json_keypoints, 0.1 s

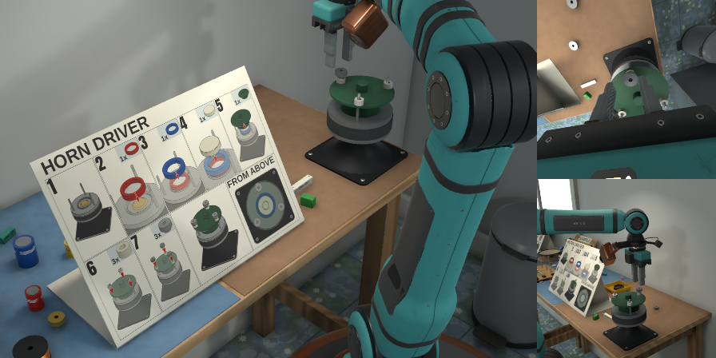R 427 -172 208, 0 0 -100, 5 -100 0, 35. Base. Camera -501 712 818, 65 -50 -58, -61 -79 0
{"arm": {"points": [427.6, -172.3, 328.4, 426.1, -144.6, 208.4, 428.8, -200.0, 208.4]}, "base": [0.0, 0.0, 0.000]}

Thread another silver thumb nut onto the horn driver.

{"arm": {"points": [437.3, -147.2, 330.5, 422.5, -123.6, 210.5, 451.6, -170.9, 210.4]}, "base": [0.2, 0.2, 0.000]}
